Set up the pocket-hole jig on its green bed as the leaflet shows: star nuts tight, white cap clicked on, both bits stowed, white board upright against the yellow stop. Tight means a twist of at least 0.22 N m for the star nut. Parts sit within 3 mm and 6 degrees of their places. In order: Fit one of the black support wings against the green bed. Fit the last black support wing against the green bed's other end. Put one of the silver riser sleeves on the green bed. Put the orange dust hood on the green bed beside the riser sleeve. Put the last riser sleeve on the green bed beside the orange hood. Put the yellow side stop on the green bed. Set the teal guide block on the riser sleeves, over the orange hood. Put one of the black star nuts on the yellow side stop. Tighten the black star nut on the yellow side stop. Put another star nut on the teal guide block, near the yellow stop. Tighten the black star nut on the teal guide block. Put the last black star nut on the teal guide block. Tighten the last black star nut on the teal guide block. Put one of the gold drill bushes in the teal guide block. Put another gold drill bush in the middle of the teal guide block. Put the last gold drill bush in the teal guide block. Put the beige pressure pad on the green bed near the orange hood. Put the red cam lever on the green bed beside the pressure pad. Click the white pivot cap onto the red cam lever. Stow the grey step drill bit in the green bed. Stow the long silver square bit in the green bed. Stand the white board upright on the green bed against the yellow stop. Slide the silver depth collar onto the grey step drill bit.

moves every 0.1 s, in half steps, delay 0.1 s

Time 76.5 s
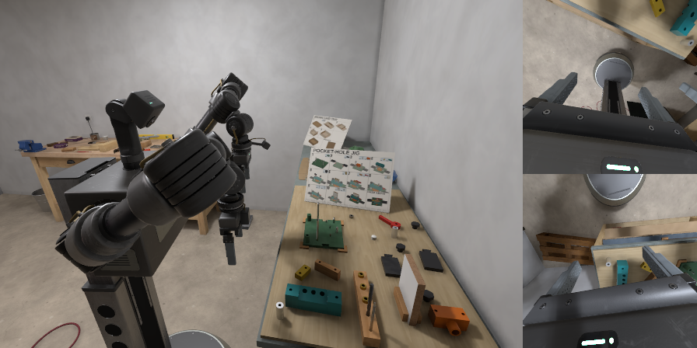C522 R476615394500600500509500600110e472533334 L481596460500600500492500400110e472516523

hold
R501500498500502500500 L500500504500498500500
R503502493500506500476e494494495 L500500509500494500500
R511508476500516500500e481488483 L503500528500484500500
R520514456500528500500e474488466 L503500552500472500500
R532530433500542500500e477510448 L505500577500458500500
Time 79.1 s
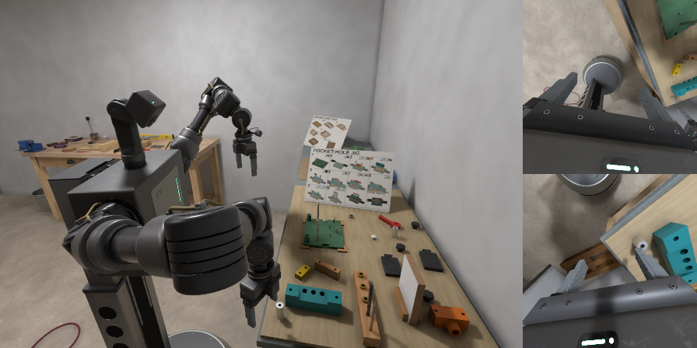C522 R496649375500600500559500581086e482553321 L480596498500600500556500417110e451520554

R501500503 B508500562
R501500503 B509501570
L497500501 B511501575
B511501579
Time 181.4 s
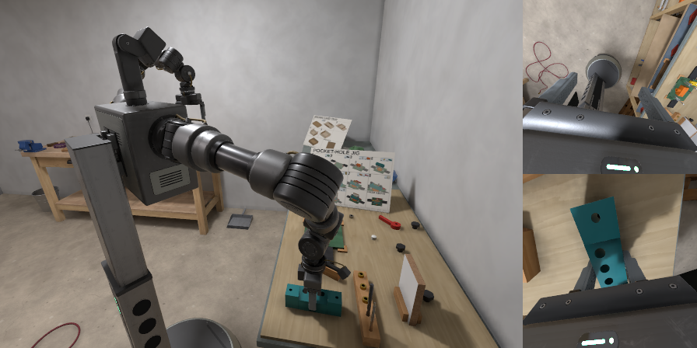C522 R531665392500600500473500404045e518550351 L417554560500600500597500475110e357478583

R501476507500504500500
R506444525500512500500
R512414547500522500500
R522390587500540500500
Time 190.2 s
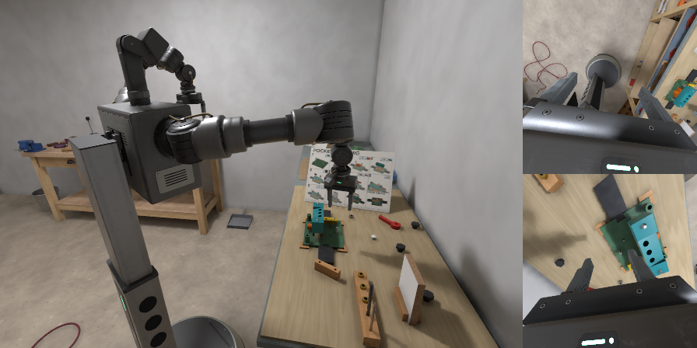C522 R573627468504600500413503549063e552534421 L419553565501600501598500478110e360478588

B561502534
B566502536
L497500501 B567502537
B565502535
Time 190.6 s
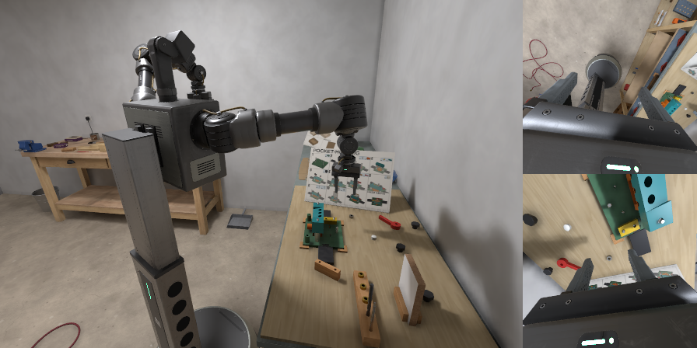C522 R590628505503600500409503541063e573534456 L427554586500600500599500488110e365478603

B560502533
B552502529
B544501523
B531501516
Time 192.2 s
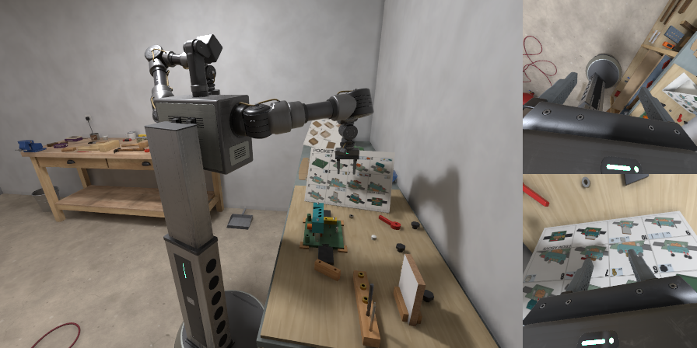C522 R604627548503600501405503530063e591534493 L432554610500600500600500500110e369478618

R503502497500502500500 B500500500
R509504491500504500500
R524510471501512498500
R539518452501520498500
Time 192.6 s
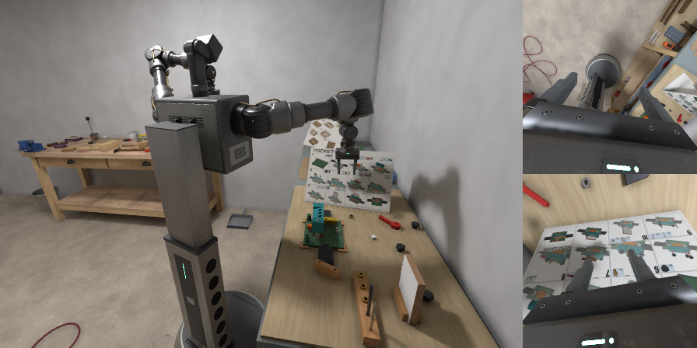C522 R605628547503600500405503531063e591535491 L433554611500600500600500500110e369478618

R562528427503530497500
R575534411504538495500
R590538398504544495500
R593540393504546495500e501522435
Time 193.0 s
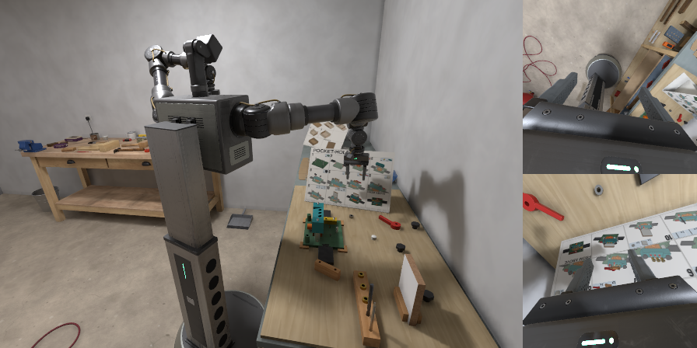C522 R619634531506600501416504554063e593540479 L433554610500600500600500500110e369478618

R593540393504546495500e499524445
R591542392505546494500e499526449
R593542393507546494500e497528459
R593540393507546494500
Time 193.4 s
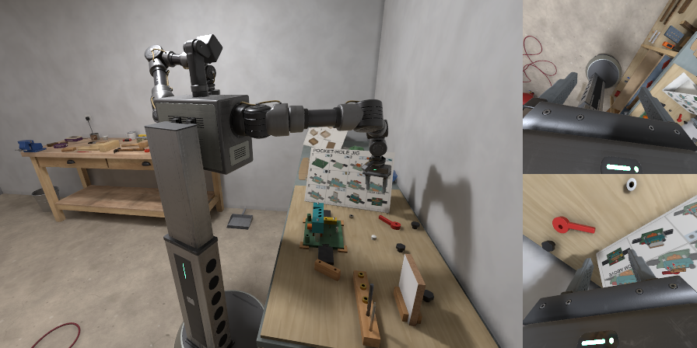C522 R634641514509600502433504574063e592544470 L433554610500600500600500500110e369478618

R588538397506544496500
R583536404506542496500
R573532417506536496500
R563528430504530495500
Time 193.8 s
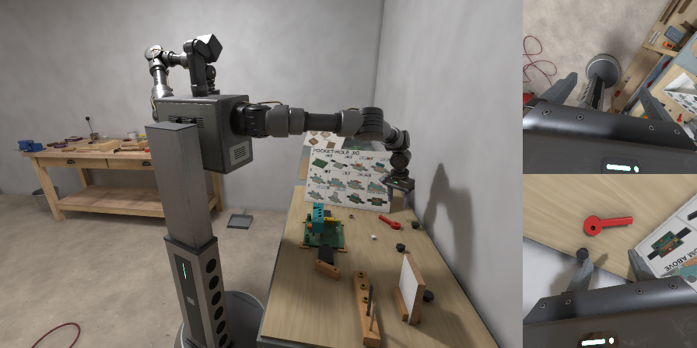C522 R653649492512599504459501591063e592552470 L433554610500600500600500500110e369478618

R546524448503522497500
R535522461503516497500
R522526477501510498500
R512530488501506498500e493540525
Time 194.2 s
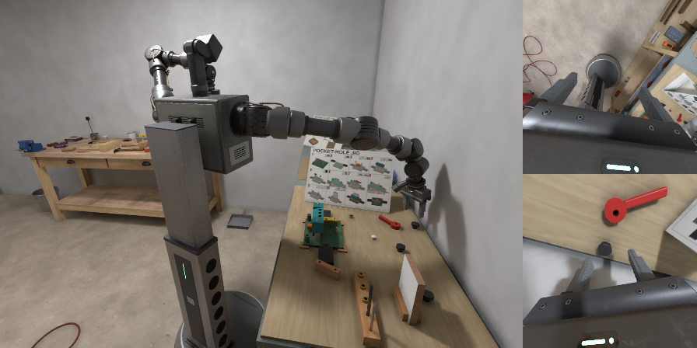C522 R660653485514599505469500595063e591561477 L433554610500600500600500500110e369478618

R503526497
R503518499
hold
hold
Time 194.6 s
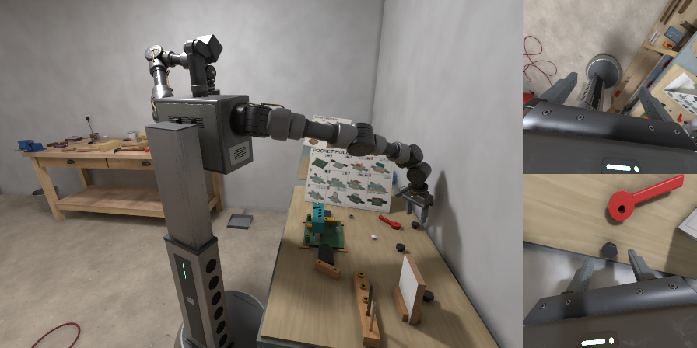C522 R661658484514599504471500596063e589566480 L433554610500600500600500500110e369478618

hold
R500504500500496500500
R502510501500494500500
R502524501
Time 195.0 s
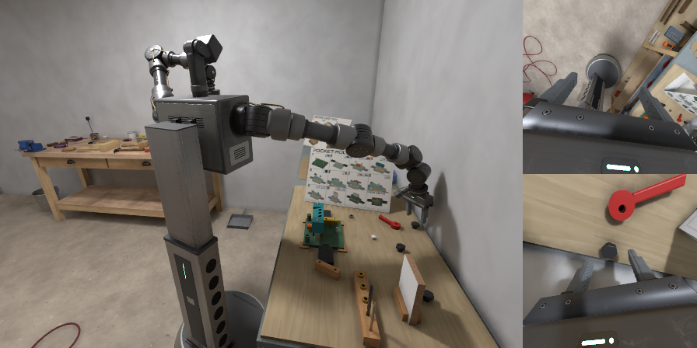C522 R661658484514599505469500595063e589567480 L433554610500600500600500500110e369478618

R502534501500498500482
R500538500
R500532500
R500522500
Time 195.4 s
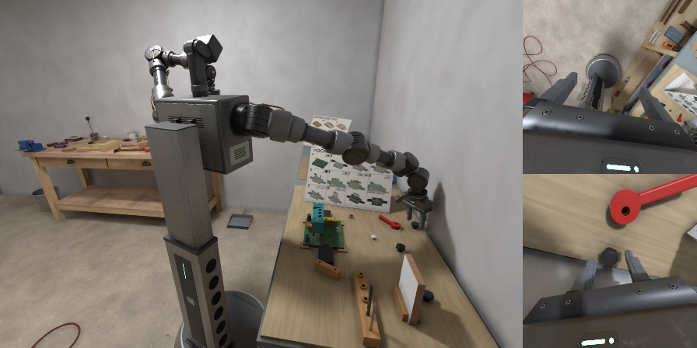C522 R661665484514599505468500595045e586576483 L433554611500600500600500500110e369478618

R500512500
Re500498496
hold
hold
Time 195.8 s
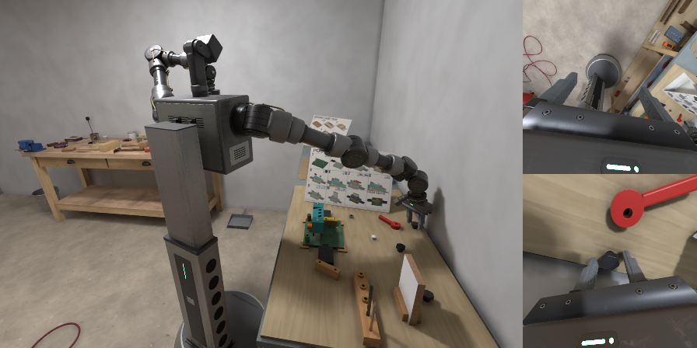C522 R661666484514599505468500595045e586577483 L433554610500600500600500500110e369478618

R500500500500500500460
R500500500500500500460
R500500500498500499460
R500500500498500499463
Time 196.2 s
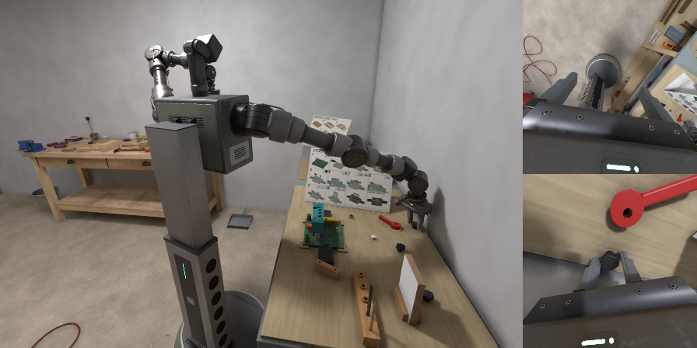C522 R661666484514599504468500595033e586577483 L433554610500600500600500500110e369478618

hold
hold
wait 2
R501490498
R501476498
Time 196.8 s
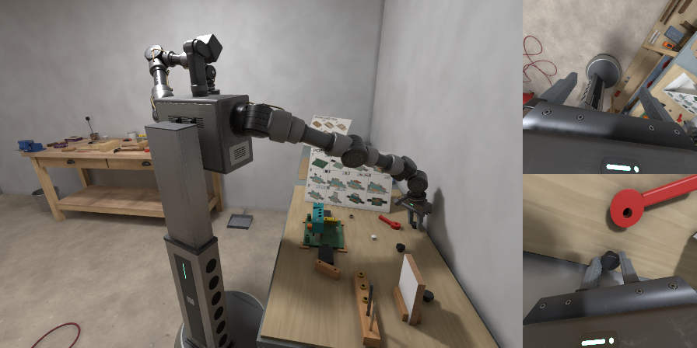C522 R661666484514599504468501595032e586577483 L433554610500600500600500500110e369478618

R496446500500498500500
R481424502500492500500
R453420507498478504500
R424434512498462505500
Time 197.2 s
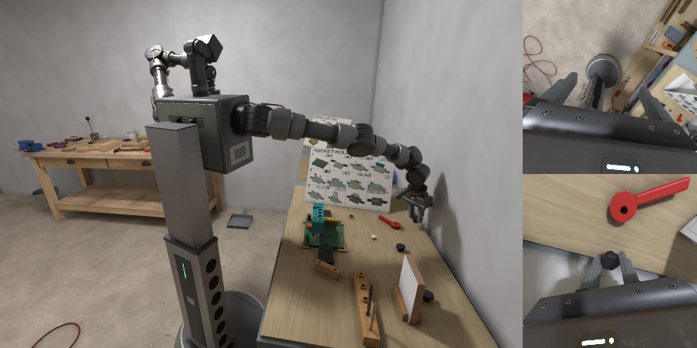C522 R656653484514599504461501592032e591559472 L433554611500600500600500500110e369478618

R391460518498442505500
R367480523498430505500
R347494527498420505500
R340500528498416505500
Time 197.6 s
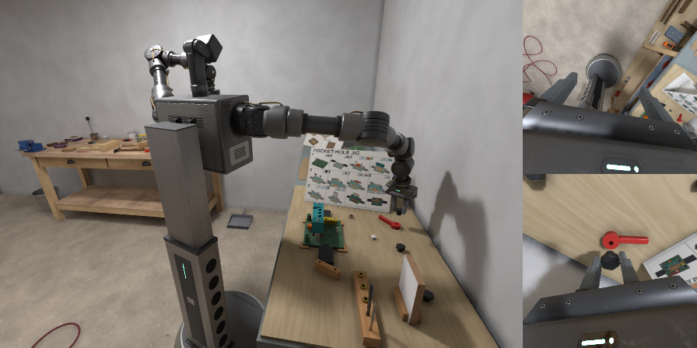C522 R636649488510599507429502570032e588548449 L433554610500600500600500500110e369478618

R338502528500416504500
R339502526502416505500
R342500525503418503500
R346500525503420503500
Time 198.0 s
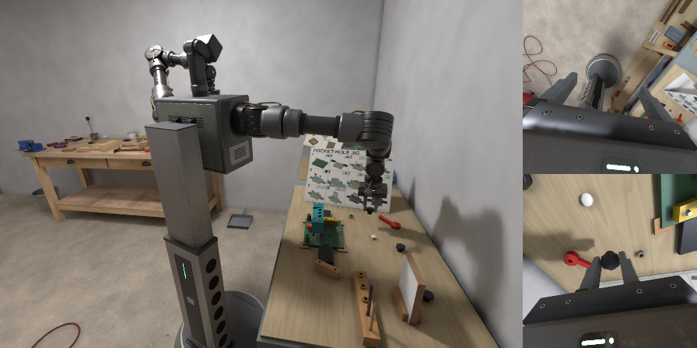C522 R603649493503599511401501517032e584547438 L433554610500600500600500500110e369478618

R360502522504428502500
R377502519505436502500
R401502514504450502500
R427504511504462502500
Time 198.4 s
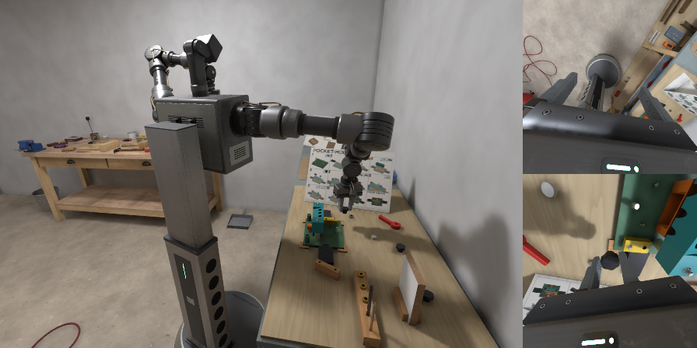C522 R583649496498599513402501481032e583548435 L433554611500600500600500500110e369478618

R455508508502476501500
R474514504501486503500
R488514501
R496510500
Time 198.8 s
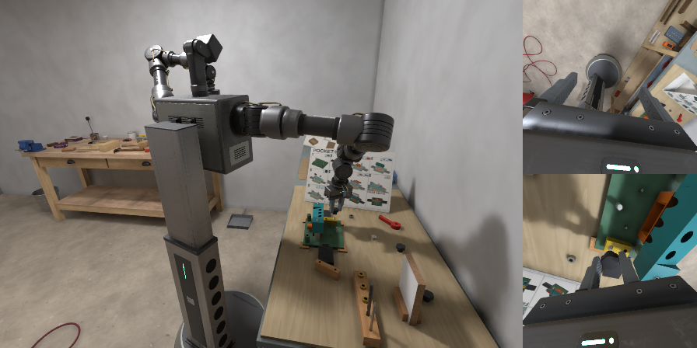C522 R576652497495599513405500470032e584549437 L433554610500600500600500500110e369478618

hold
hold
hold
R500502500
R500506500501498498500
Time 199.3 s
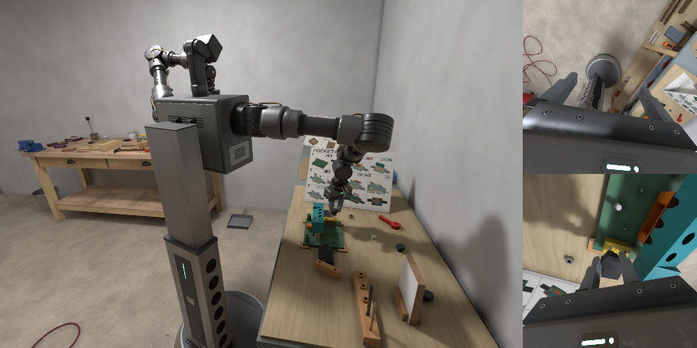C522 R576652497495599514405500470032e584549437 L433554610500600500600500500110e369478618

R500510500
R500512500
R500514500
R500512500
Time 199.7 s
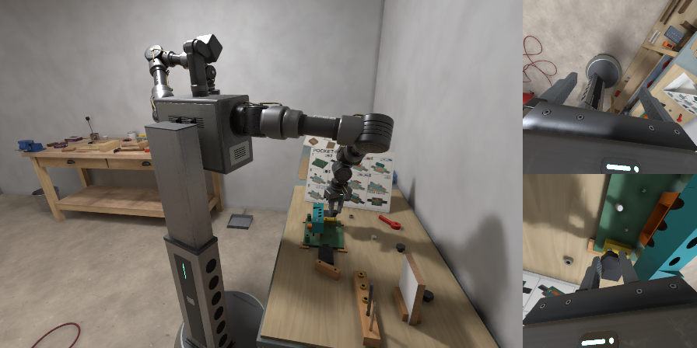C522 R576654497496599514405501469032e584549438 L433554610500600500600500500110e369478618

R498510499
R500508500
R500506500
R500506500
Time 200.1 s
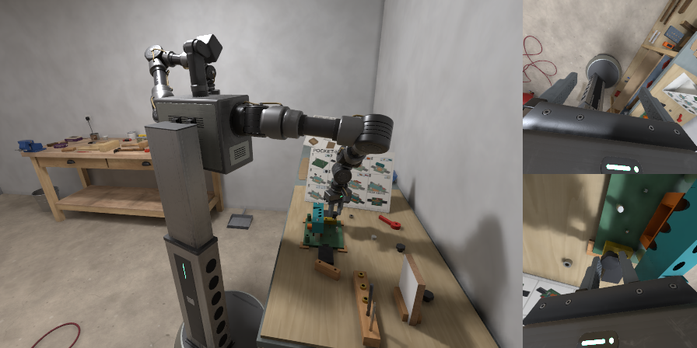C522 R576656497496599514405500469032e584550438 L433554610500600500600500500110e369478618

hold
R500504500
R500500500
hold
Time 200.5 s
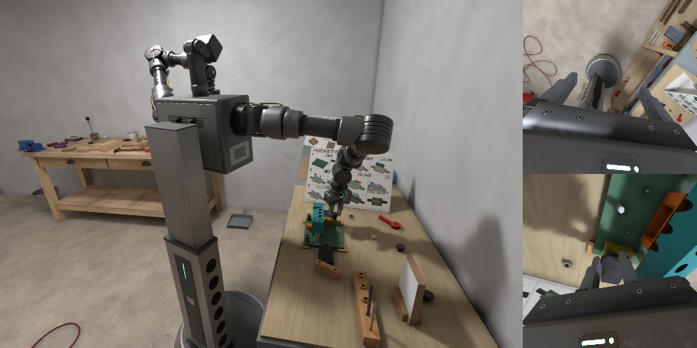C522 R576657497496599514405501469032e584550438 L433554610500600500600500500110e369478618

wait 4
R500500500500498500511
hold
hold
hold
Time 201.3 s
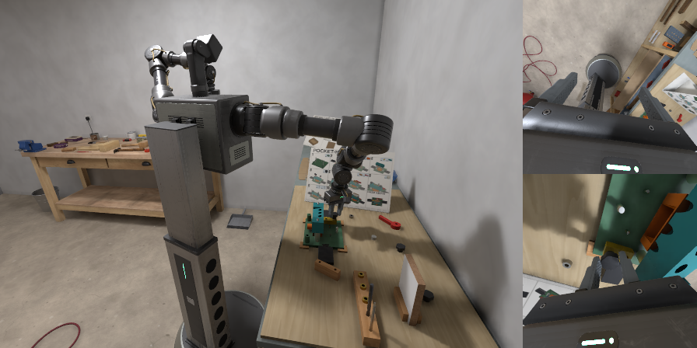C522 R576657497496599514405501468043e584550438 L433554610500600500600500500110e369478618

R498500499498500499500
R497500501488500497500
R497500501481500494500
R500500504479500493500
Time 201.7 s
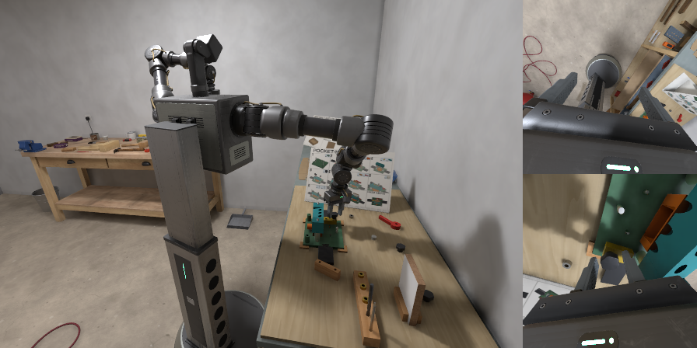C522 R576657497497599510405500468043e586551442 L432554610500600500600500500110e369478618

R501500503483502494500
hold
R500500500496500498500
hold
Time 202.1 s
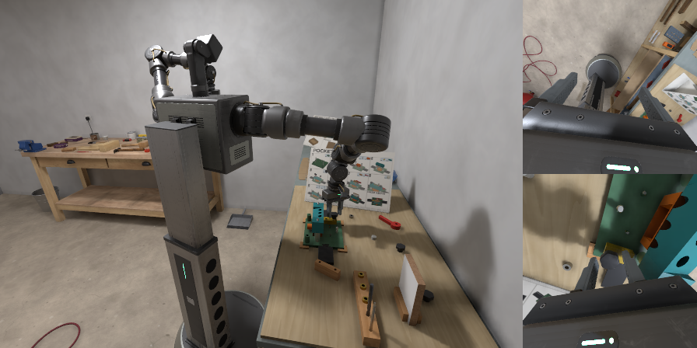C522 R576657498500600501405500469043e588552448 L433554611500600500600500500110e369478618

hold
R498500499500470500500
R500500500500438500500
R500500500498406499500
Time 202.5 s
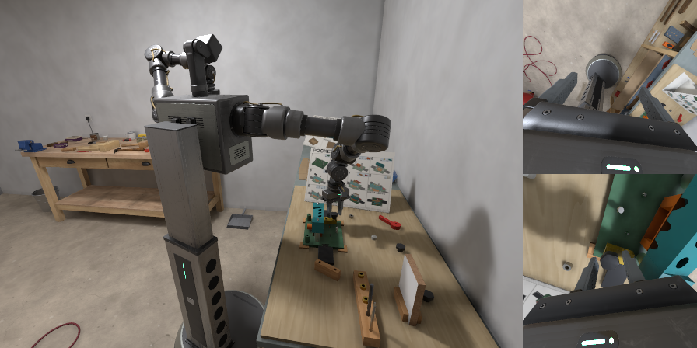C522 R576657497500600501412501453043e588552448 L433554610500600500600500500110e369478618

R500500500498390499500
R498500499500380500500
R500500500500376500500e501496503
R500498500500374500500
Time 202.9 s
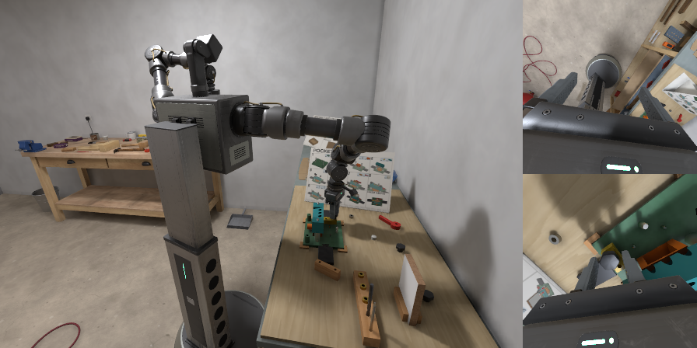C522 R576657497500600500468500405043e588552448 L433554610500600500600500500110e369478618

R500498500500374500500
R500500500498374499500
R500500500498374499500e503496503
R500500500500376500500
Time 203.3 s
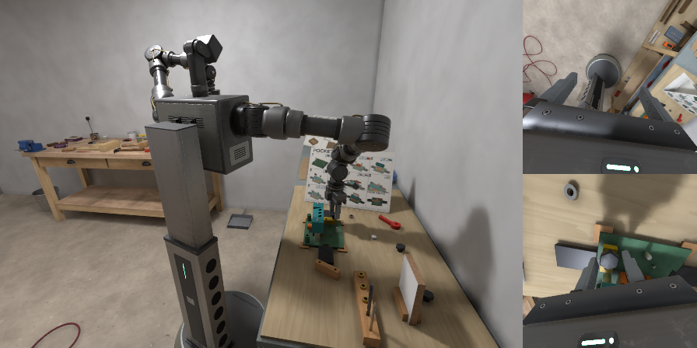C522 R576657497500600500547500412043e588552449 L433554610500600500600500500110e369478618

R500500500500378500500
R500500500500376500500
R500500500500374500500e503492503
R500500500500376500500
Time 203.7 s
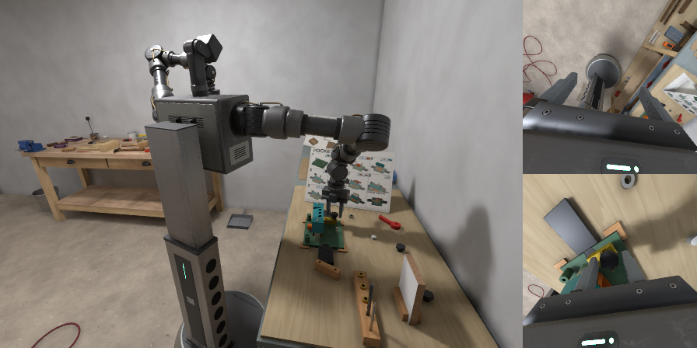C522 R576657497500600500593500463043e588551449 L433554610500600500600500500110e369478618

R500500500500376500500
R500498500500376500500
R498500499500376500500
R500500500500390500500
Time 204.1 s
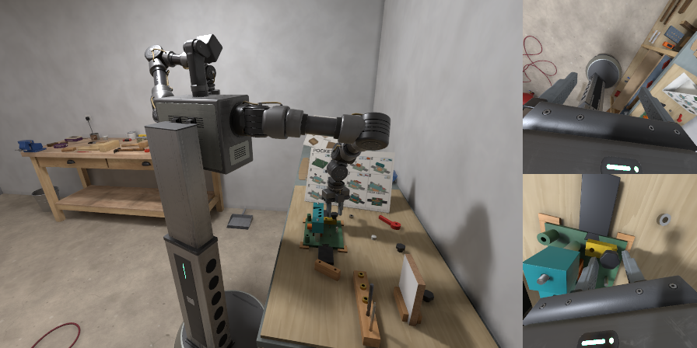C522 R576657497500600500591500542043e588551449 L433554611500600500600500500110e369478618

R500500500500410500460
R500498500500446500460
R500500500500484500460
R500502500500528500461e503494503
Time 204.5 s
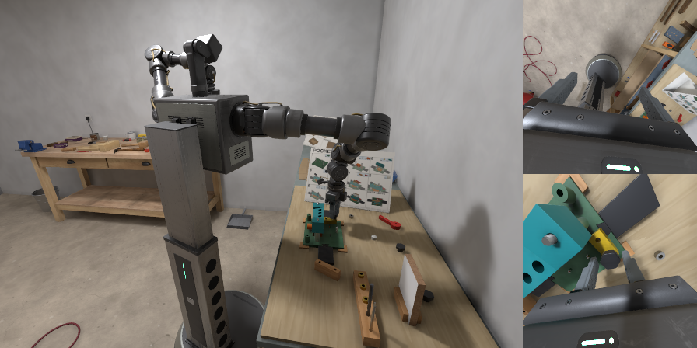C522 R576657498500600500559500581033e588551449 L433554611500600500600500500110e369478618

R498502499500564500500
R498502499500598500500
R498502499500620500500
R498502499500632500500
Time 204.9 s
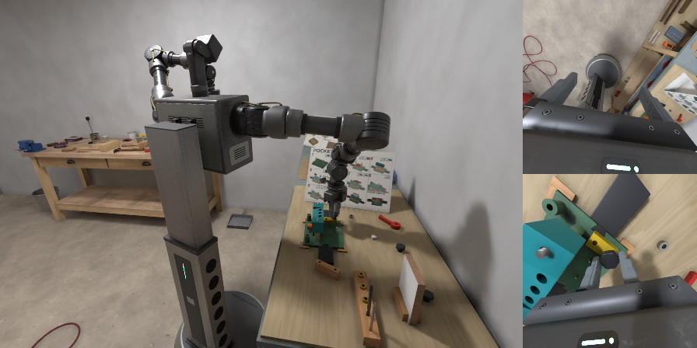C522 R576657498500600500587500549032e588551450 L433554610500600500600500500110e369478618

R498502499500636500500
R498502499502636501500e499500497
R500502500502636501500
R501502498500634500500
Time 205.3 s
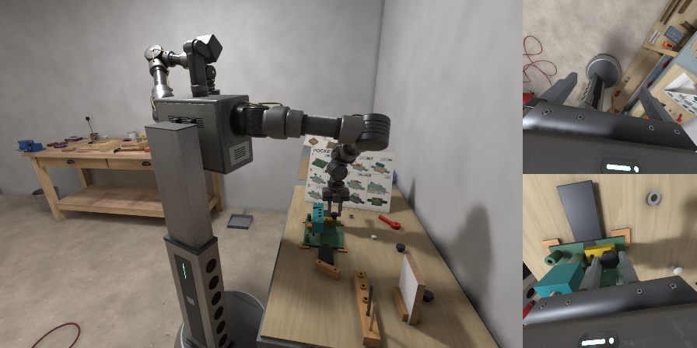C522 R576657498500600500593500465032e588551449 L433554611500600500600500500110e369478618

R501504498500636500500
R501504498500632500500
R501504498502634501500
R501504498502634501500e499500502
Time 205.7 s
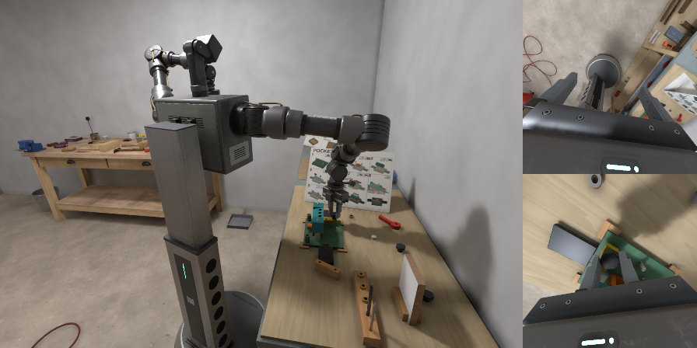C522 R576657498501600500533500406032e588552449 L432554611500600500600500500110e369478618

R501504498502634501500
R501504498502634501500
R501504498502634501500
R501504498502636501500
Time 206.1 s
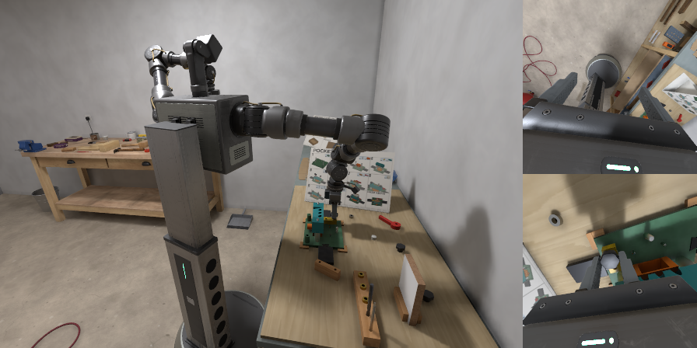C522 R576657498500600500441500420032e588552449 L432554611500600500600500500110e369478618

R501504498502636501500
R501504498501634498500e500502496
R499504497500634500500
R499504497500634500500
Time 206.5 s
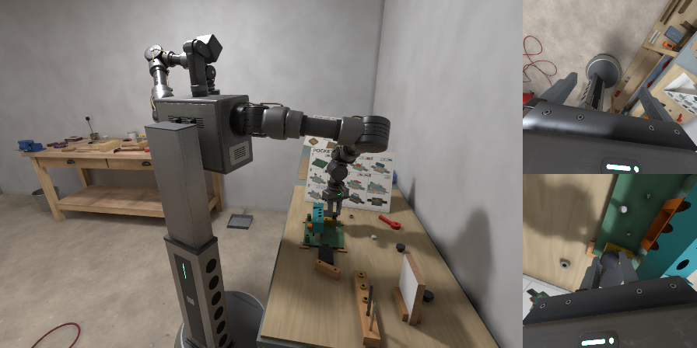C522 R576657498500600500401500483032e588553448 L432554611500600500600500500110e369478618

R499504497500634500500e500500500
R499504497500632500500
R499504497500630500500
R499504497500616500500
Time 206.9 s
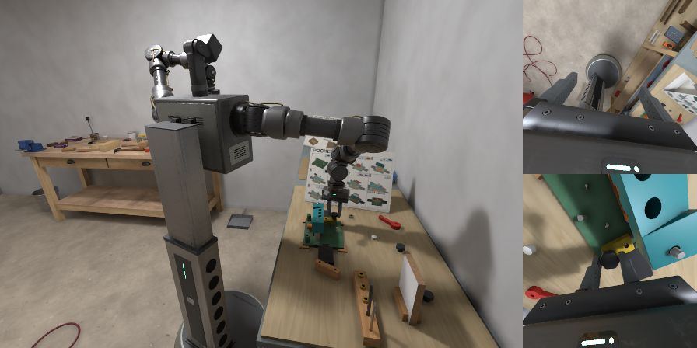C522 R576657498500600500431500572032e587553448 L432554611500600500600500500110e369478618

R499504497500596500500
R499504497500560500500
hold
hold
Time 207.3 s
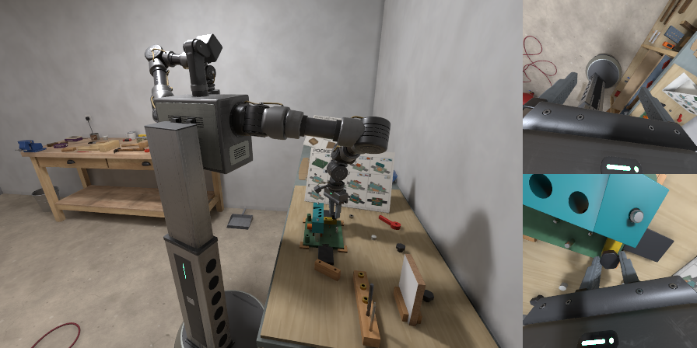C522 R576657498500600500469500595032e587553448 L432554611500600500600500500110e369478618

hold
R500500500500500500500
hold
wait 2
R499502497500468500511
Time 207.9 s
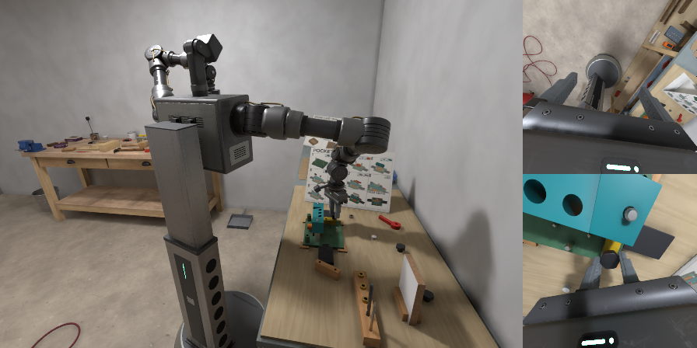C522 R576657498500600500469500595032e587553448 L433554610500600500600500500110e369478618

R499502497500434500500
R499504497498400499500
R500502500498380499500
R500500500500372500500
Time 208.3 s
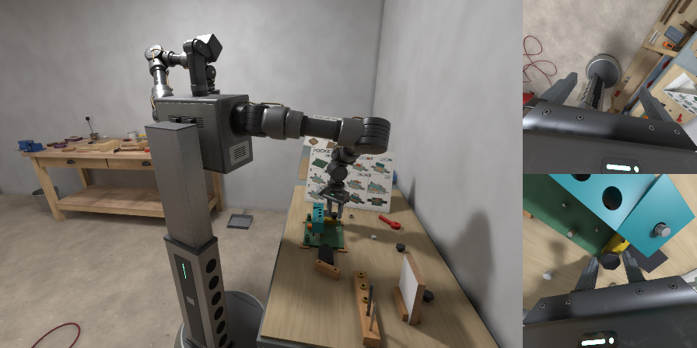C522 R576657497501600500417500556043e587554448 L433554610500600500600500500110e369478618

R500500500500368500500e501494503
R500500500500368500500
R500500500498366499500
R498500499498368499500
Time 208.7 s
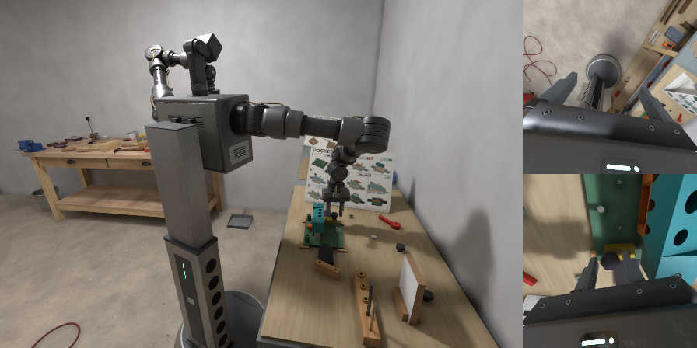C522 R576657497500600500401500484043e587553448 L433554610500600500600500500110e369478618

R498500499500368500500
R500500500500366500500
R500500500500366500500e503492503
R500500500501368498500
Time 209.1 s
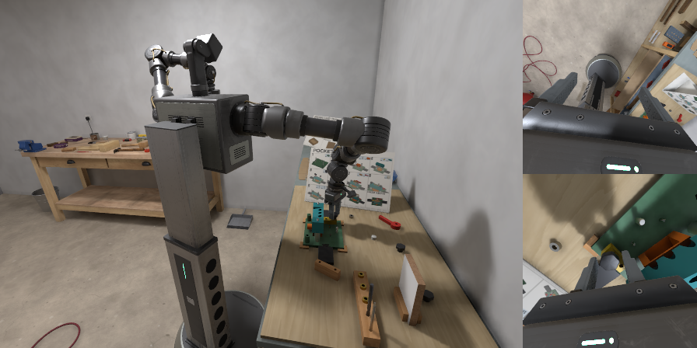C522 R576657497500600500448500415043e587553448 L433554610500600500600500500110e369478618

R499498502500368500500
R500500500498368499500
R500500500498366499500
R500500500500368500500
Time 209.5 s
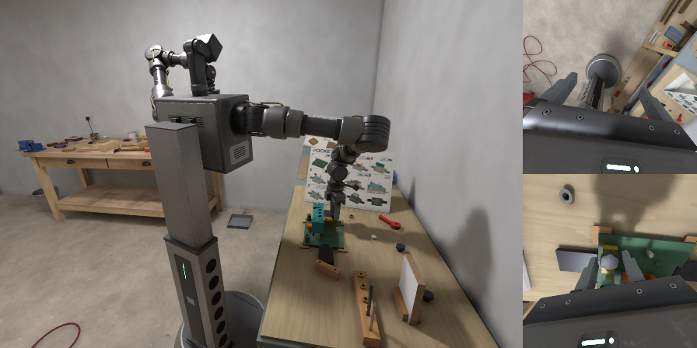C522 R576657497500600500541500409043e588553449 L433554611500600500600500500110e369478618

R500500500500366500500
R500500500500368500500e502494501
R500500500500368500500
R500498500500368500500
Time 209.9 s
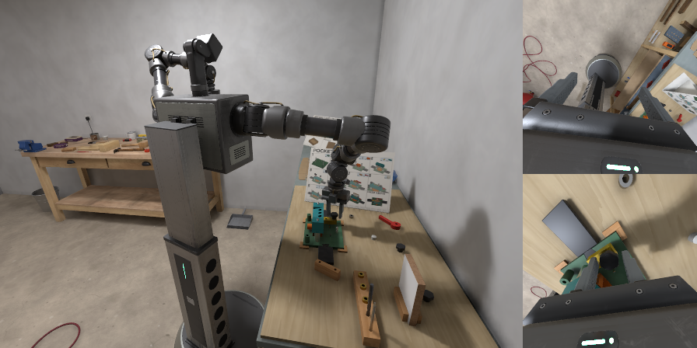C522 R576657498500600500596500472043e588552449 L433554610500600500600500500110e369478618

R500500500500368500500
R498500499500368500500e501496503
R500500500500372500500
R500500500500384500500
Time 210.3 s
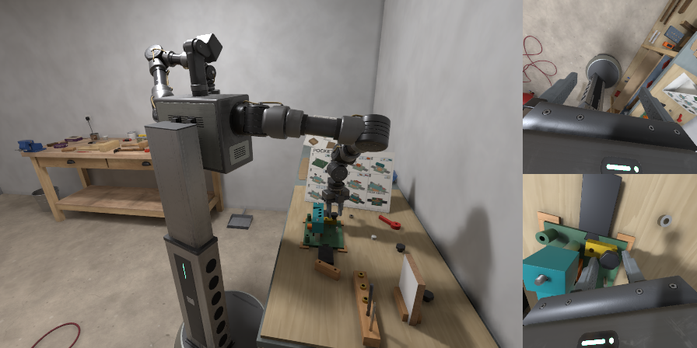C522 R576657497500600500590500545043e588552449 L433554610500600500600500500110e369478618

R500500500500406500460
R498500499500442500460
R500500500500482500460
R500500500500528500465
